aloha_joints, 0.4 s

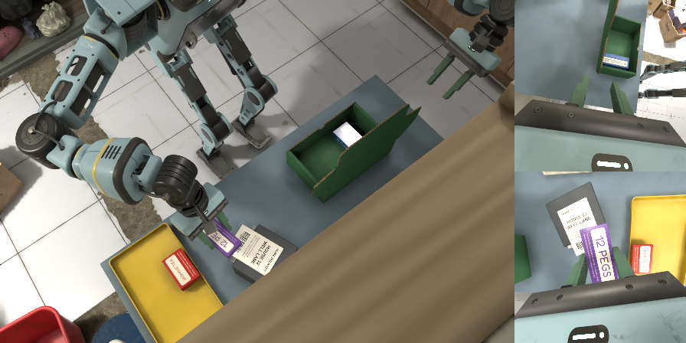R joints 100 72 -64 104 76 -79 26, 551 -425 924, 37 3 -93, 8 -100 1, 44. L joints 117 19 -65 35 109 -96 -77, 675 164 1003, -9 -63 -77, -99 12 2, 39. Torso joints 376. Base. Camera 862 -524 1914, -33 25 -91, 69 72 -6
[2.048, 0.339, -1.135, 0.615, 1.897, -1.681, -1.341, 0.36, 1.740, 1.251, -1.122, 1.815, 1.325, -1.373, 0.455, 0.40, 0.376, 0.000, 0.000, 0.000]

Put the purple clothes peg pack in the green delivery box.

[2.043, 0.337, -1.136, 0.611, 1.897, -1.679, -1.345, 0.36, 1.768, 1.079, -1.157, 2.027, 1.187, -1.532, 0.917, 0.34, 0.378, 0.000, 0.000, 0.000]
